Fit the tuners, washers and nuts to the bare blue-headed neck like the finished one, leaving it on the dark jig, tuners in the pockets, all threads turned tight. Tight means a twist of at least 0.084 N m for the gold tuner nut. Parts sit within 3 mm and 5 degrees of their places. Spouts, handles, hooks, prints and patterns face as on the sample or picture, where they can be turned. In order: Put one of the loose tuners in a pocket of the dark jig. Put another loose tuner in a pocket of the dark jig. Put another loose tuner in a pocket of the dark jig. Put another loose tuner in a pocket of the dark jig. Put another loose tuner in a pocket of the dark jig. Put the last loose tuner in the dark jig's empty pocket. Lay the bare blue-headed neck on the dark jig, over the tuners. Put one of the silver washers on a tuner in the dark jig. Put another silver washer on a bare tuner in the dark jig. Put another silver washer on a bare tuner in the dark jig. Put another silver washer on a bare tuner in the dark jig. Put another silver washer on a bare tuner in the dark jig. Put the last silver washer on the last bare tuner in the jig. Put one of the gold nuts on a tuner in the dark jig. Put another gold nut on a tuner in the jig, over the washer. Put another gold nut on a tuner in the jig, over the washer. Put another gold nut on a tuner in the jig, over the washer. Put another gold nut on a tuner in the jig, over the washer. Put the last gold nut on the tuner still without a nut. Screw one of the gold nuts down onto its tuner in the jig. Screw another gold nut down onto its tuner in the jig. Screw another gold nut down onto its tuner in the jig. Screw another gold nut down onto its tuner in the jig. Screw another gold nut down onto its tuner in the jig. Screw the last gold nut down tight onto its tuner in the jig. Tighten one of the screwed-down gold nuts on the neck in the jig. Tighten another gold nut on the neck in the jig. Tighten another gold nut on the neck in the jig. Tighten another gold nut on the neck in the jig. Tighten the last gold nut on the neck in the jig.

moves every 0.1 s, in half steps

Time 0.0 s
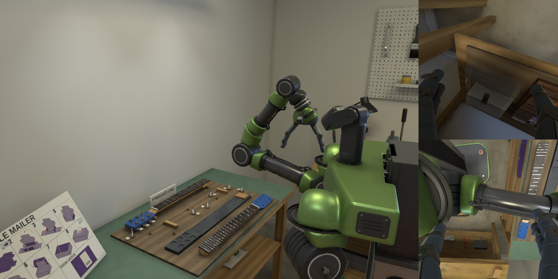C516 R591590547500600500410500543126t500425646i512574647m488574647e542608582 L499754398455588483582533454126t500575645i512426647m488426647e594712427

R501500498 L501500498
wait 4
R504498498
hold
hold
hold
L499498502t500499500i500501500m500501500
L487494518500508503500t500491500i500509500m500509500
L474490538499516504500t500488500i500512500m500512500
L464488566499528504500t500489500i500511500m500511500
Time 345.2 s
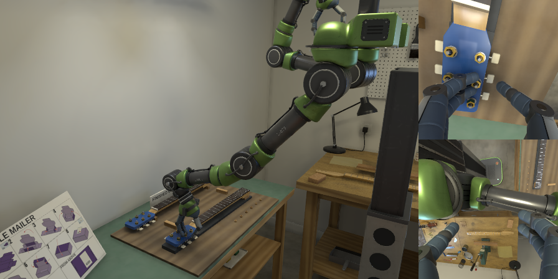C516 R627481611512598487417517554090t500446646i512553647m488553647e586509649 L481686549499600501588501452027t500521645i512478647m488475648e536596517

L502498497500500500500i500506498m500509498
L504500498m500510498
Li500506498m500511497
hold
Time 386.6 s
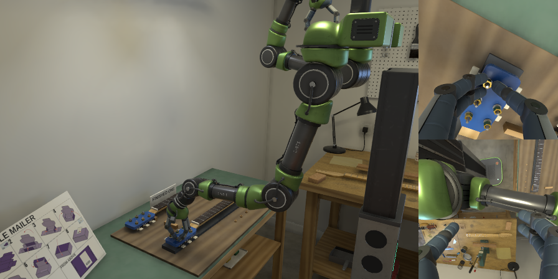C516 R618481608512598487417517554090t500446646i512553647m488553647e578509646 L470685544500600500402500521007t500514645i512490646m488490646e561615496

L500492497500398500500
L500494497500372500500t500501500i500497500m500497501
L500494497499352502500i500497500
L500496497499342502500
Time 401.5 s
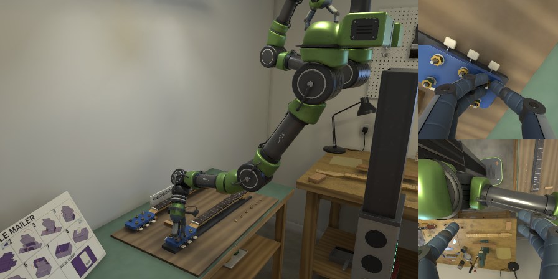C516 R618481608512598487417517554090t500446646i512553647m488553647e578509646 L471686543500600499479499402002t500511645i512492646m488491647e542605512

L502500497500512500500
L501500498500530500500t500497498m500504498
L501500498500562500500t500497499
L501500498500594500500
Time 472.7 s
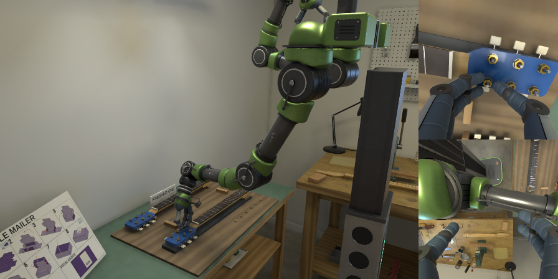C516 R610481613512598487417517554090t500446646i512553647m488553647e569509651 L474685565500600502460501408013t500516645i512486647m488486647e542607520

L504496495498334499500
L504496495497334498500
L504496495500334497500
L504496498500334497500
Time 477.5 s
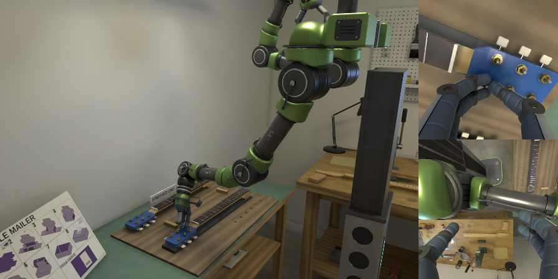C516 R610481612512598487417517554090t500446646i512553647m488553647e569509651 L474686565500600502456502410000t500508644i512495645m488497644e539605522

L502502497496668502500
L502502497498668503500
L502502497498668503500
L502502497499662502500
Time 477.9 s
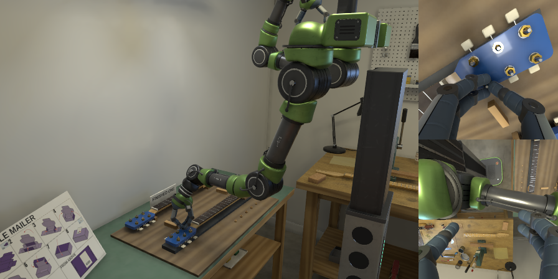C516 R610481613512598487417517554090t500446646i512553647m488553647e569509651 L474686566502600500402502479000t500508644i512495645m488497644e550612511

L502500497500648503500
L501500498502634504500t500496499
L501500498502596504500t500498500i500501500m500499501
L500500497502552504500t500503501i500496501m500494502
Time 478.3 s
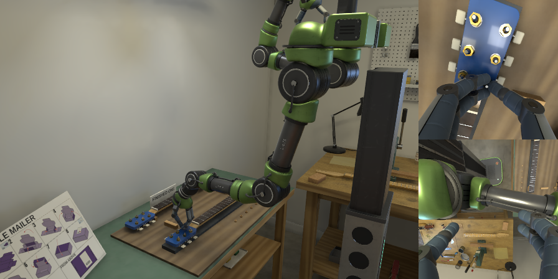C516 R610481612512598487417517554090t500446646i512553647m488553647e569509651 L474685566501600500410501544000t500508644i512494645m488496645e555615504

L501498496500506503500t500506501i500492501m500490502
L501496496500474500500t500507501i500492501m500489501
L501492496500436500500t500505501i500493501m500490501
L500490497500404500500i500497501m500496501
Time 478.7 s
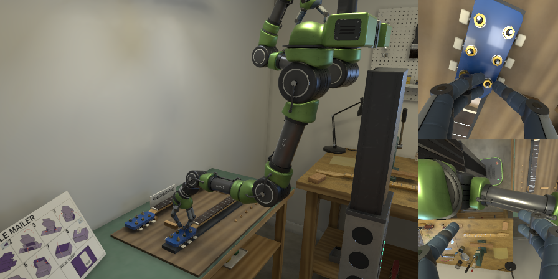C516 R610481612512598487417517554090t500446646i512553647m488553647e569509651 L474685565501600500404501529012t500515645i512486647m488485646e555615504

L501492496500376500500i500499500
L500494497499360502500m500501500
L500496497500350503500
L498496499499346502500
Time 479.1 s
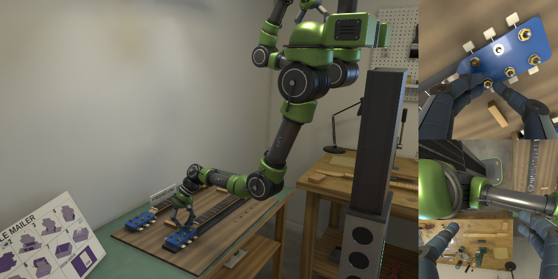C516 R610481613512598487417517554090t500446646i512553647m488553647e569509651 L474685565501600501410501457013t500516645i512486646m488485647e551613511

L500498497499346502500
L501500498499346502500t500499500i500501500
L502502497497346500500t500495500i500505500m500505500
L502504497497346500500
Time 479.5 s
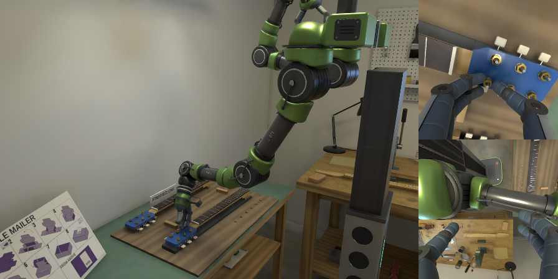C516 R610481613512598487417517554090t500446646i512553647m488553647e569509651 L474685565500600501471501404008t500513645i512488647m488488647e540606521

L504502495497376498500t500495500i500505500m500505500
L502500494498420499500i500505500m500505500
Lt500501500i500505500m500505500
Lt500499500i500501500m500501500
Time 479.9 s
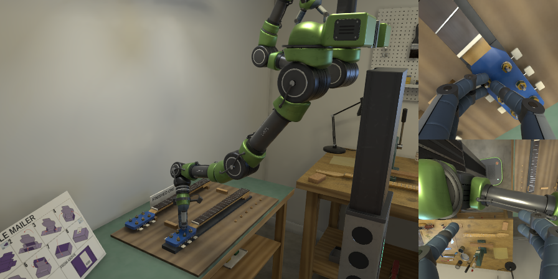C516 R610481613512598487417517554090t500446646i512553647m488553647e569509651 L474686565500600500516500401002t500511646i512492647m488492647e532600527

L502500497t500495498i500502498m500502498
Lt500493498i500503498m500503498
hold
L501500498500514500500
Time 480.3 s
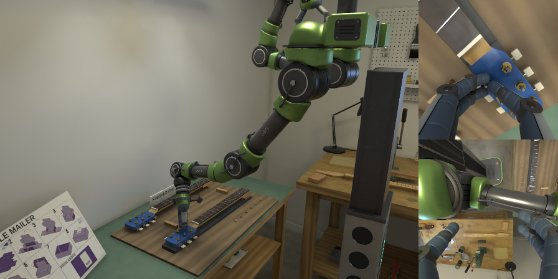C516 R610481612512598487417517554090t500446646i512553647m488553647e569509651 L474685565500600500517500401000t500507645i512494646m488493646e531600527

L501502498500534500500i500503499m500504498
L501502498500568500500t500496498m500505498
L501502498500604500500t500497499m500504499
L501502498500632500500m500503499
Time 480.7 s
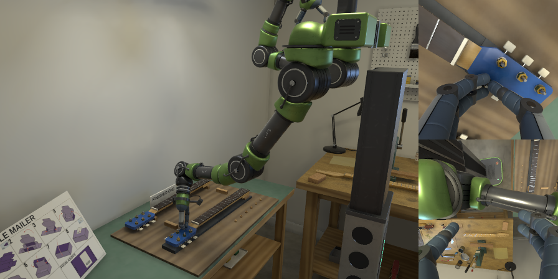C516 R610481613512598487417517554090t500446646i512553647m488553647e569509651 L474686565500600501480501402000t500507645i512494646m488495645e535603525

L501502498500648500500t500496498
L501502498499654502500m500501500
L501500498499656502500
L501500498500656503500
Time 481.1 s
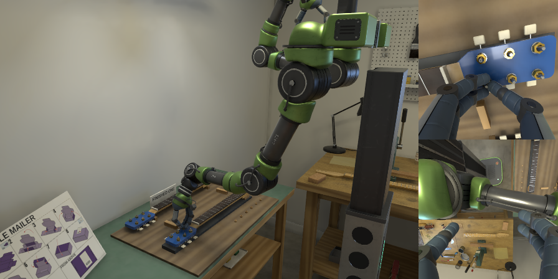C516 R610481612512598487417517554090t500446646i512553647m488553647e569509651 L474685565502600500415502447000t500507644i512494646m488495646e546610515

L503502500500656503500
L503500500500650503500
L503500500502640504500
L501502498502622504500t500497499
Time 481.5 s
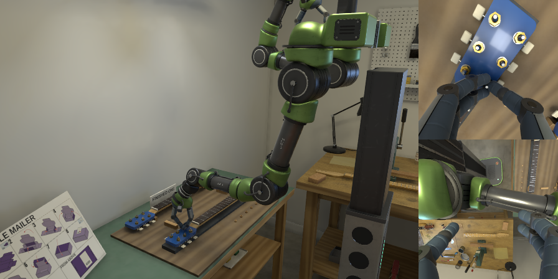C516 R610481612512598487417517554090t500446646i512553647m488553647e569509651 L474685566502600499403502523000t500508644i512495646m488495646e553614506

L501502498502582504500t500499500i500501500
L501498498502538504500t500501500i500499500m500499500
L502488497500492503500t500502500i500497500m500497500
L501476496500462503500t500503500i500496500m500496500
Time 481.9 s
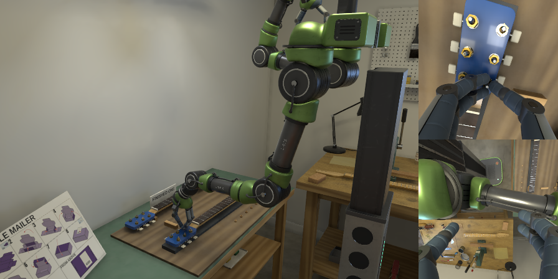C516 R610481613512598487417517554090t500446646i512553647m488553647e569509651 L474685566501600500410501543000t500510645i512493646m488494645e555615503

L500466497502446501500t500504500i500494500m500494500
L500464497502444501500t500505500i500494500m500493500
L500474497500458500500i500495501m500494501
hold
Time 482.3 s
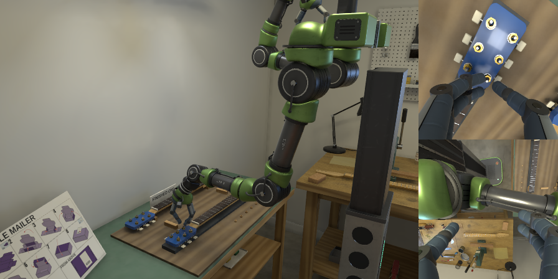C516 R610481613512598487417517554090t500446646i512553647m488553647e569509651 L474680565500600500401500517011t500515645i512487646m488487646e555615504

Lt500501501i500498501
hold
Lm500499500
hold
L500496493
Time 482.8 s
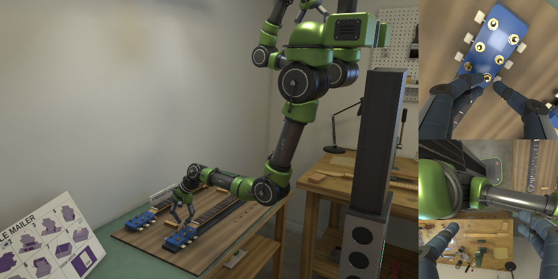C516 R610481613512598487417517554090t500446646i512553647m488553647e569509651 L474680565500600500401500514013t500516646i512486647m488485646e555615505

L494488474499500492500
L488480449497500480500
L479468417496500465500
L473466398494498454500
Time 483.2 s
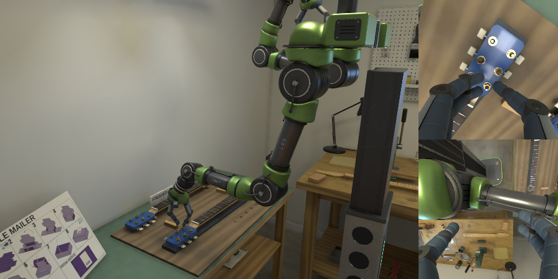C516 R610481613512598487417517554090t500446646i512553647m488553647e569509651 L472677557511599498402512514013t500516646i512486647m488485646e553614504

L473474401495500456500
L479488420496500465500
L489496450498500479500
hold
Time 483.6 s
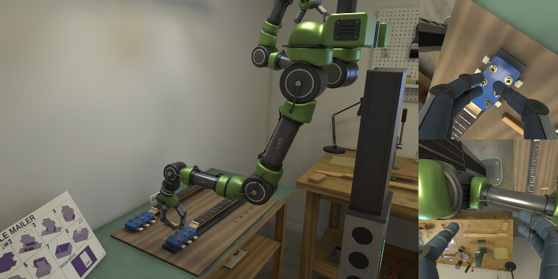C516 R609481612512598487417517554090t500446646i512553647m488553647e569509651 L469675546530595497406530513013t500516646i512486647m488485646e546613504

L501498491498500496500
L502498497
hold
hold
hold
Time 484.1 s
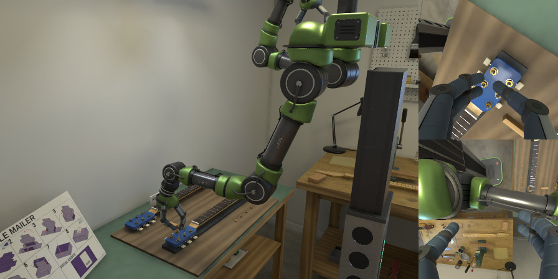C516 R610481612512598487417517554090t500446646i512553647m488553647e569509651 L469675545531595496406531513013t500516646i512486647m488485646e545612504

hold
L501500498
L501500498
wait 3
Lt500504501i500496501m500496501
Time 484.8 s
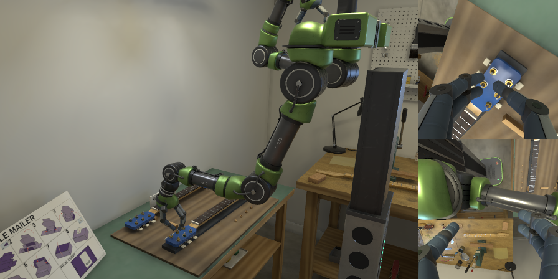C516 R610481612512598487417517554090t500446646i512553647m488553647e569509651 L469675545531595496406531513013t500516646i512486647m488485646e545612504

Lt500520505i500481505m500481505
Lt500536505i500462505m500460505
Lt500547500i500457501m500456501
Lt500540495i500460495m500460495
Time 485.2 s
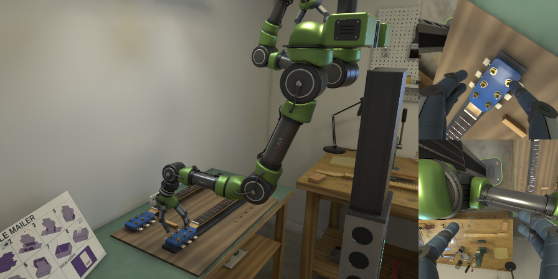C516 R610481612512598487417517554090t500446646i512553647m488553647e569509651 L469675545531595496406531513081t500550651i512452652m488450652e545612504

Lt500525494i500474494
hold
hold
L501502498
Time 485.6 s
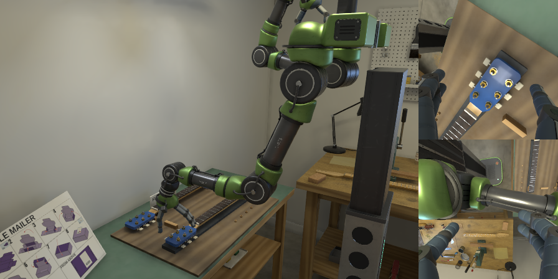C516 R610481612512598487417517554090t500446646i512553647m488553647e569509651 L469675545531595496406531513126t500574646i512427647m488427647e545612504

L498512499
L497528500m500499500
L498544499
L498556499
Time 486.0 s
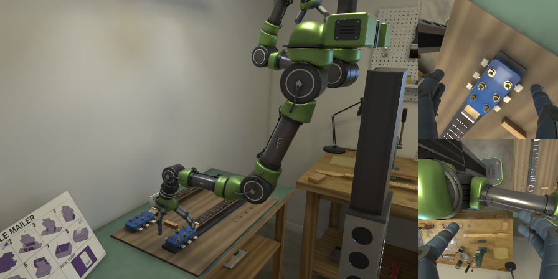C516 R610481612512598487417517554090t500446646i512553647m488553647e569509651 L468678545531595496406531513126t500575645i512426647m488426647e544612504

L501558498
L501554498
L502542497
L504530498
